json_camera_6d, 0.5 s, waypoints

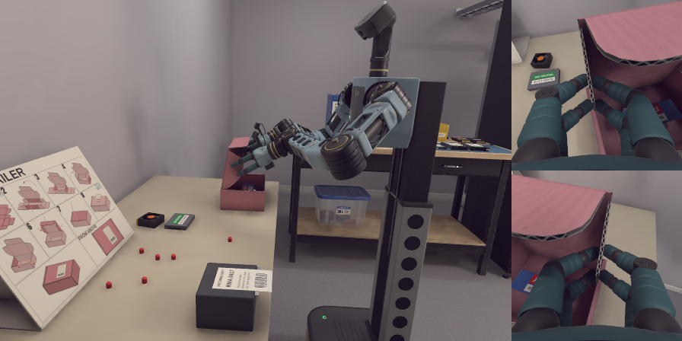R -56 -63 1442, -86 50 -4, -22 -30 93, 0, tips 18 -2 126, 19 13 132, -19 9 128, -19 -5 129. L -61 -7 1233, -85 41 34, 28 -18 94, 0, tips 19 -1 127, 19 -16 133, -19 -11 128, -19 3 129. Base. Camera 464, 3 -97 -25
{"right": {"position": [-0.056, -0.063, 1.442], "rotation": [-0.454, -0.808, -0.375, -0.223, -0.304, 0.926], "gripper": 0.000, "thumb": [0.018, -0.002, 0.126], "index": [0.019, 0.013, 0.132], "middle": [-0.019, 0.009, 0.128], "ring": [-0.019, -0.005, 0.129]}, "left": {"position": [-0.061, -0.007, 1.233], "rotation": [-0.447, -0.893, -0.039, 0.284, -0.183, 0.941], "gripper": 0.000, "thumb": [0.019, -0.001, 0.127], "index": [0.019, -0.016, 0.133], "middle": [-0.019, -0.011, 0.128], "ring": [-0.019, 0.003, 0.129]}, "base": [0.000, 0.000, 0.000]}

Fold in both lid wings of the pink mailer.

{"right": {"position": [-0.026, -0.027, 1.452], "rotation": [-0.032, -0.904, -0.427, -0.191, -0.414, 0.890], "gripper": 0.000, "thumb": [0.018, -0.002, 0.127], "index": [0.019, 0.003, 0.128], "middle": [-0.019, 0.005, 0.126], "ring": [-0.019, 0.002, 0.126]}, "left": {"position": [-0.030, 0.028, 1.239], "rotation": [-0.021, -0.997, -0.073, 0.242, -0.076, 0.967], "gripper": 0.000, "thumb": [0.019, -0.001, 0.127], "index": [0.019, 0.015, 0.117], "middle": [-0.019, -0.002, 0.124], "ring": [-0.019, -0.016, 0.117]}, "base": [0.000, 0.000, 0.000]}
